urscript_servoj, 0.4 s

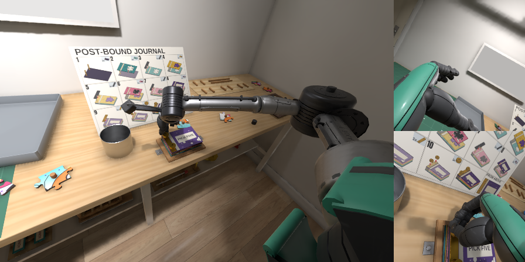R joints 103 62 -97 118 46 -79 88, 557 -249 58, 3 -2 -100, 90 -44 4, 0, tips 27 48 119, 22 56 124, 6 56 124, -11 42 56, -22 42 51. L joints -10 12 70 140 104 -57 26, 364 394 286, 69 -71 -14, -69 -60 -41, 96, tips 15 12 123, 21 -106 124, 4 -106 125, -13 -107 122, -28 -104 102. Torso joints 153. Base. Head -37 29. Camera 182 -54 439, 56 -52 -64, -58 -80 15
servoj([1.7902, 1.0873, -1.6877, 2.0553, 0.8020, -1.3871, 1.5339]) # right
rq_move(255) # right
set_thumb([0.027, 0.048, 0.119]) # right
set_index([0.022, 0.056, 0.124]) # right
set_middle([0.006, 0.056, 0.124]) # right
set_ring([-0.011, 0.042, 0.056]) # right
set_little([-0.022, 0.042, 0.051]) # right
servoj([-0.1748, 0.2103, 1.2227, 2.4498, 1.8130, -0.9873, 0.4509]) # left
rq_move(0) # left
set_thumb([0.015, 0.012, 0.123]) # left
set_index([0.021, -0.106, 0.124]) # left
set_middle([0.004, -0.106, 0.125]) # left
set_ring([-0.013, -0.107, 0.122]) # left
set_little([-0.028, -0.104, 0.102]) # left
set_torso([0.153])
set_base([0.000, 0.000, 0.0000])
set_head([-0.6401, 0.5084])

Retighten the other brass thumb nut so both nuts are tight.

servoj([1.7905, 1.0871, -1.6846, 2.0535, 0.8002, -1.3888, 1.5366]) # right
rq_move(254) # right
set_thumb([0.018, 0.052, 0.118]) # right
set_index([0.022, 0.050, 0.122]) # right
set_middle([0.005, 0.049, 0.122]) # right
set_ring([-0.011, 0.043, 0.056]) # right
servoj([-0.1752, 0.2097, 1.2244, 2.4516, 1.8138, -0.9876, 0.4518]) # left
set_base([0.000, 0.000, -0.0001])
